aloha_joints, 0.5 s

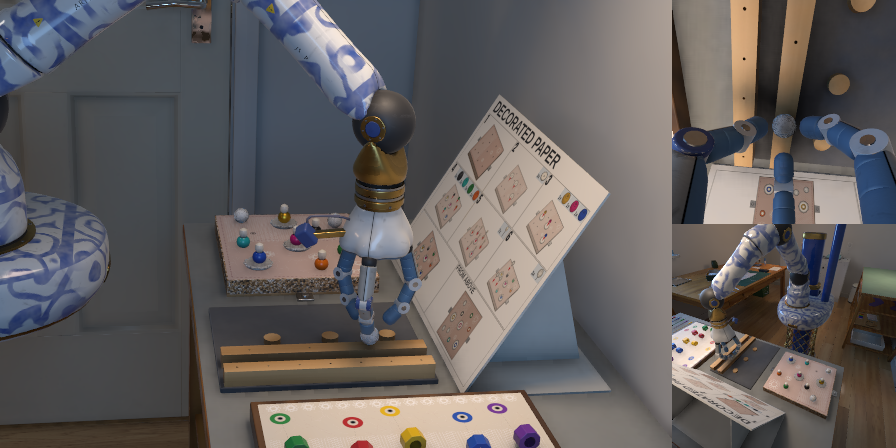R joints -2 46 -26 92 25 48 -100, 553 -141 851, 0 0 -100, 40 92 0, 31, tips 0 -24 146, 21 12 147, -20 11 146. Torso joints 522. Base. Camera 254 -1365 1474, 18 91 -37, 98 -18 5
[-0.036, 0.801, -0.455, 1.602, 0.440, 0.839, -1.754, 0.22, 0.000, -0.024, 0.146, 0.021, 0.012, 0.147, -0.020, 0.011, 0.146, 0.522, 0.000, 0.000, 0.000]

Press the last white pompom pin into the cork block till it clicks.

[-0.022, 0.835, -0.434, 1.607, 0.453, 0.799, -1.764, 0.22, 0.000, -0.023, 0.147, 0.020, 0.012, 0.147, -0.020, 0.011, 0.146, 0.522, 0.000, 0.000, 0.000]
